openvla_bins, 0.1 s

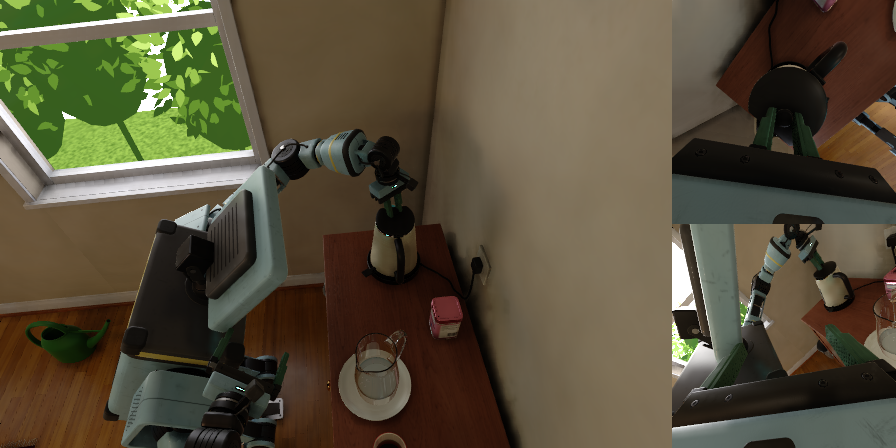R -158 247 827, 18 -56 81, 90 43 10, 110. L 176 -42 1252, 23 71 66, -82 51 -26, 23. Camera 1167, -8 -67 -74

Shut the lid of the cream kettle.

128 128 128 128 128 128 255 128 129 131 124 126 131 43
